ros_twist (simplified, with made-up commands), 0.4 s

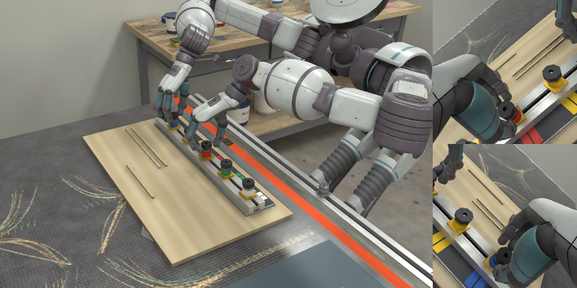R 691 -204 94, 4 -2 -100, 95 30 3, 37, tips 21 29 153, 34 87 155, 9 87 155. L 691 15 92, 2 -1 -100, -98 21 -3, 37, tips 22 -29 153, 33 -87 155, 9 -87 154. Base. Camera 1296 1041 806, -45 -73 -52, -85 52 1

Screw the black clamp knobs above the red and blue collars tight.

right_twist: {linear: {x: -0.002, y: 0.001, z: -0.002}, angular: {x: 0.01, y: 0.02, z: 1.31}}
right_gripper: {position: 0.037}
right_thumb: {thumb_x: 0.000, thumb_y: 0.000, thumb_z: 0.000}
right_index: {index_x: 0.000, index_y: 0.000, index_z: 0.000}
right_middle: {middle_x: 0.000, middle_y: 0.000, middle_z: 0.000}
left_twist: {linear: {x: 0.001, y: -0.001, z: 0.000}, angular: {x: 0.00, y: -0.01, z: 1.77}}
left_gripper: {position: 0.037}
left_thumb: {thumb_x: 0.000, thumb_y: 0.000, thumb_z: 0.000}
left_index: {index_x: 0.000, index_y: 0.000, index_z: 0.000}
left_middle: {middle_x: 0.000, middle_y: 0.000, middle_z: 0.000}
cmd_vel: {linear: {x: 0.000, y: 0.000}, angular: {z: 0.000}}
